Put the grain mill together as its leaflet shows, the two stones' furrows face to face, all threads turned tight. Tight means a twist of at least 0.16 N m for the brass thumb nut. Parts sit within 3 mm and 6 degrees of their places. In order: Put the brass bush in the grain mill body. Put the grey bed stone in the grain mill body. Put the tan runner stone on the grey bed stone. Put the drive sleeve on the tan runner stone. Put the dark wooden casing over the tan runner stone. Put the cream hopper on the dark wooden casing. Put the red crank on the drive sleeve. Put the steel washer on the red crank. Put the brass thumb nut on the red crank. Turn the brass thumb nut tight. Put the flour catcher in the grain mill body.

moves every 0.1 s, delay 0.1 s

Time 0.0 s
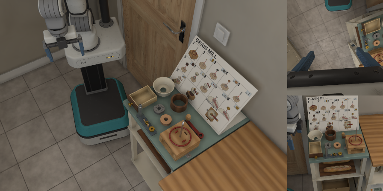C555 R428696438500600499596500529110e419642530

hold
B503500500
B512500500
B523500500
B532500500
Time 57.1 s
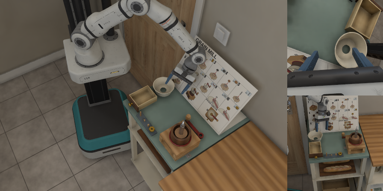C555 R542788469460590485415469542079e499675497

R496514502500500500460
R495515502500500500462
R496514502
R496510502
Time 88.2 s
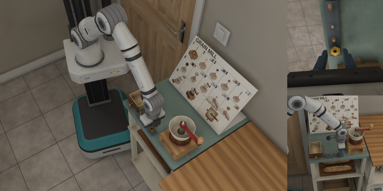C555 R513798414500600500584500555039e473671462

R499509500
R500505500
hold
hold
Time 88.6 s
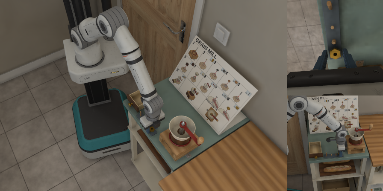C555 R513800414500600500584500555039e473673461

hold
R500500500500500500461
hold
hold
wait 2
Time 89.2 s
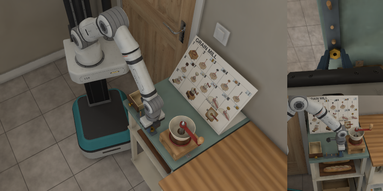C555 R513800414500600500584500555027e473673461

hold
R500496500
R500490500
R500478500
R500465500500499500500
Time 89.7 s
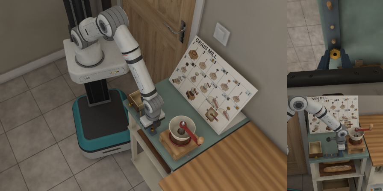C555 R513797414500600500584500555026e472670463

R501454500500497500500
R503447499500493500500
R505446498500486500500
R508448497500478500500
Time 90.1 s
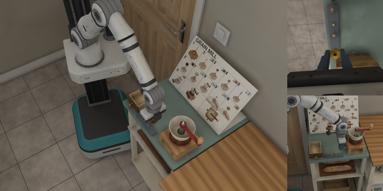C555 R514777414500600500579500561026e466662471

R512454495500471500500
R514465495500467501500
R514476495500465500500
R514484494501464500500
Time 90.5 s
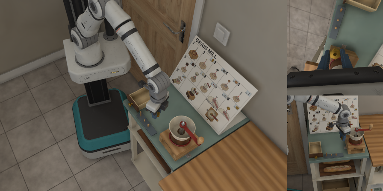C555 R519759412500600500545500589026e465659474

R513488494501464500500
R514492495500464500500
R514493495500464500500
R514493495500464499500
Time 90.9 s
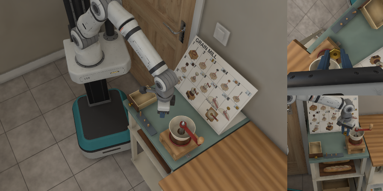C555 R524755410500600500493500600026e468662473

R514493495500464499500
R514493495500464499500
R514494495500464500500
R514494494500464500500
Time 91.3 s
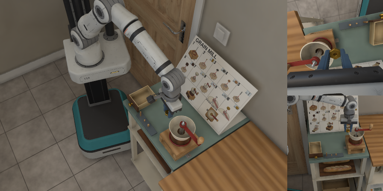C555 R531752407500600500442500582026e471664471

R513493495500464500500
R514493495500464499500
R514493495500464499500
R514493495500464500500
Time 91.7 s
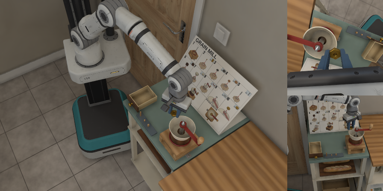C555 R537749405500600500408500540026e475668469

R513493495500465500500
R513494495500466500500
R511495496500472499500
R507497498500481499500
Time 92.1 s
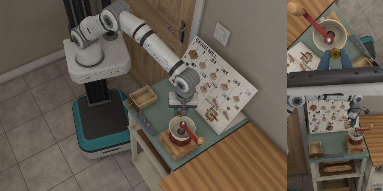C555 R542746403500600500400500490026e478672467

R504497499500489500500
hold
hold
hold
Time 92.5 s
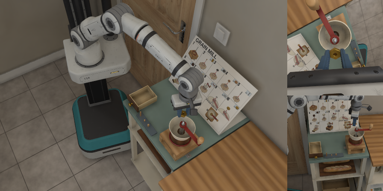C555 R544745402500600500403500476026e479673466

hold
R500500499
R500501497
R500502495
R501502494
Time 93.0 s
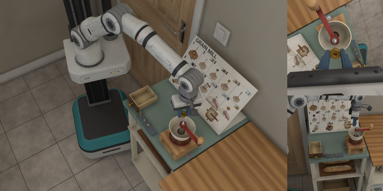C555 R544746401500600500403500477026e479674466

R501501494
R501501495
R501501495
R501501495
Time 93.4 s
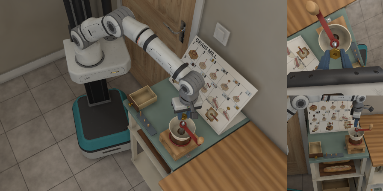C555 R545746399500600500403500477026e480676464

R501502495
R500503497
R500504500
R500504501
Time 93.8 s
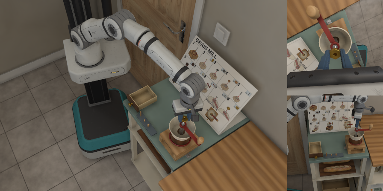C555 R545748397500600500403500477026e481677463

R500504500
R500505500
R500505500
R500505501
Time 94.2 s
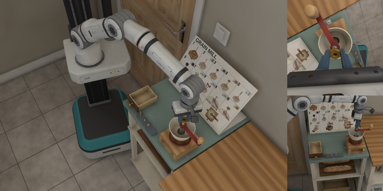C555 R545750397500600500403500477026e481678463

R499505501
R499505501
R500505501
R500505501
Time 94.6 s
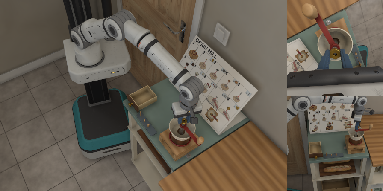C555 R545752397500600500403500477026e481678463

R500505501
R500505501
R500506501
R500500500500500500500
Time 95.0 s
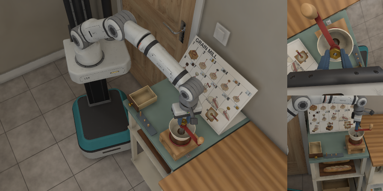C555 R545753397500600500403500477026e481678462

hold
hold
hold
hold
R500500500500507500500
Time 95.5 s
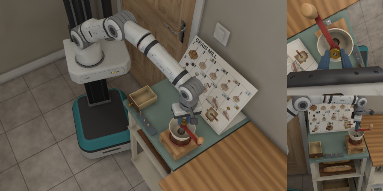C555 R545753397500600500403500477026e481678462

R500500500500526500500
R500500500500541500500
R500501500500547500500
R500501500499548500500
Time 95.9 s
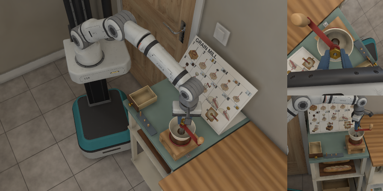C555 R545753397500600500402500519026e481678462

R500501500499548500500
R500501500500548500500
R500501500500548500500
R500501500499548500500
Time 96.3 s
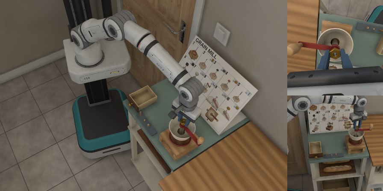C555 R545753397500600500438500579026e481678462

R500501500500548500500
R500501500500548500500
R500501500499548500500
R500501500500548500500
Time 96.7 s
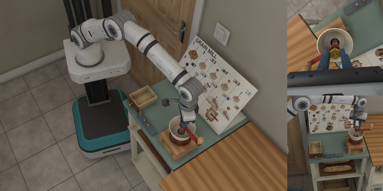C555 R545753397500600500505500600026e481678462

R500501500500548501500
R500501500500548501500
R500501500500548500500
R500501500499548500500
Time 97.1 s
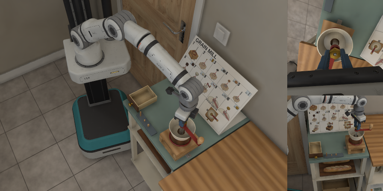C555 R545753397500600500569500572026e481678462

R500501500500548501500
R500501500500547500500
R500501500499547500500
R500500500500548501500
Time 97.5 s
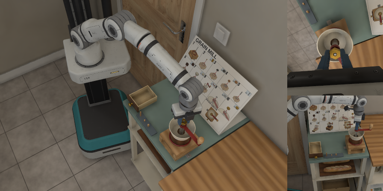C555 R545753397501600500600499510026e481678463

R500501500500548500500
R500501500499548500500
R500501500500548501500
R500501500500548500500
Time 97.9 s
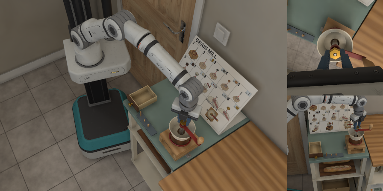C555 R545753397500600500581499442026e481678462

R500501500500548500500
R500501500500548501500
R500501500500548501500
R500500500500548500500
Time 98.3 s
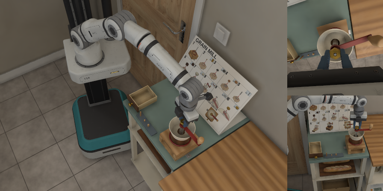C555 R545753397500600500523500403026e481678462

R500501500500548500500
R500501500500548500500
R500501500500537501500
R500501500500518501500
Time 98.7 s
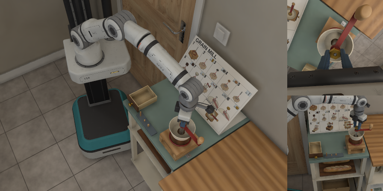C555 R545753397501600500455500411026e481678462

R500501500500505500500
hold
hold
R500501500500499500513
